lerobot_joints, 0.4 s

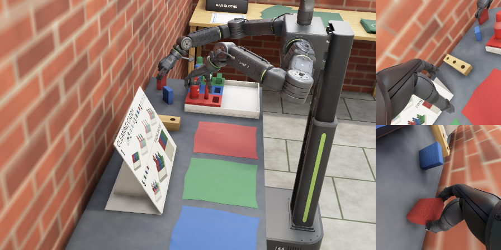R joints 73 31 -86 63 91 -35 -58, 692 -141 69, 45 -13 -88, 28 96 0, 57, tips 13 5 105, 20 75 105, 5 75 105, -8 34 49, -18 33 44. L joints 113 89 -101 123 84 -65 22, 450 347 252, 0 0 -100, -97 24 0, 81, tips 12 8 104, 20 -86 105, 5 -86 106, -9 -34 56, -18 -33 50. Torso joints 760. Base. Camera 292 1920 996, 11 -86 -50, -99 -15 4
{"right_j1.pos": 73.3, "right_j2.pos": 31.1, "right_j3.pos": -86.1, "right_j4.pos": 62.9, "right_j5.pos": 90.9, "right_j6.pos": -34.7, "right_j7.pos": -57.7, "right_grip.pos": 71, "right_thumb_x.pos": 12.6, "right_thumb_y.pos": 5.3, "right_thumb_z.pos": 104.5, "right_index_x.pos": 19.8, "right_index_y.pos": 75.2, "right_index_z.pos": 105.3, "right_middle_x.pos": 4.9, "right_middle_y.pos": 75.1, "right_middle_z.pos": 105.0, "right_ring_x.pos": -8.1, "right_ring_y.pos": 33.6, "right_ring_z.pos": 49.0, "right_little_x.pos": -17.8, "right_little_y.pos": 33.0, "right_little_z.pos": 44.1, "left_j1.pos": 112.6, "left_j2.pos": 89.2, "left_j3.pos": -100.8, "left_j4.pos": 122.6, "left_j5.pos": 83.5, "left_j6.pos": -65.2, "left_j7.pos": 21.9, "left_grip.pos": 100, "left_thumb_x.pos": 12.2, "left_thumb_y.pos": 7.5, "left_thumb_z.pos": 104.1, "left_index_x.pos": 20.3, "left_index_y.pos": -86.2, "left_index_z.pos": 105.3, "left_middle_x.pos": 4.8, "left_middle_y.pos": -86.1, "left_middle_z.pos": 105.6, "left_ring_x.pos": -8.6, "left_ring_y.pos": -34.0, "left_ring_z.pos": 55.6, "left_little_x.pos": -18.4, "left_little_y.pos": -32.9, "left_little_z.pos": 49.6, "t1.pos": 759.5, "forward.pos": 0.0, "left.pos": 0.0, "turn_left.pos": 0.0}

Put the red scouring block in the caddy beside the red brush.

{"right_j1.pos": 78.3, "right_j2.pos": 33.2, "right_j3.pos": -85.9, "right_j4.pos": 67.3, "right_j5.pos": 90.3, "right_j6.pos": -39.1, "right_j7.pos": -53.5, "right_grip.pos": 53, "right_thumb_x.pos": 13.5, "right_thumb_y.pos": 20.6, "right_thumb_z.pos": 103.5, "right_index_x.pos": 19.6, "right_index_y.pos": 67.5, "right_index_z.pos": 105.4, "right_middle_x.pos": 4.7, "right_middle_y.pos": 66.8, "right_middle_z.pos": 104.2, "right_ring_x.pos": -8.1, "right_ring_y.pos": 34.6, "right_ring_z.pos": 48.0, "right_little_x.pos": -17.8, "right_little_y.pos": 34.0, "right_little_z.pos": 43.1, "left_j1.pos": 112.6, "left_j2.pos": 89.3, "left_j3.pos": -100.8, "left_j4.pos": 122.6, "left_j5.pos": 83.5, "left_j6.pos": -65.1, "left_j7.pos": 21.9, "left_grip.pos": 100, "left_thumb_x.pos": 12.2, "left_thumb_y.pos": 7.7, "left_thumb_z.pos": 104.5, "left_index_x.pos": 20.3, "left_index_y.pos": -86.2, "left_index_z.pos": 105.5, "left_middle_x.pos": 4.7, "left_middle_y.pos": -86.9, "left_middle_z.pos": 105.6, "left_ring_x.pos": -8.7, "left_ring_y.pos": -33.3, "left_ring_z.pos": 55.1, "left_little_x.pos": -18.0, "left_little_y.pos": -32.5, "left_little_z.pos": 49.0, "t1.pos": 759.9, "forward.pos": 0.1, "left.pos": -0.1, "turn_left.pos": 0.0}
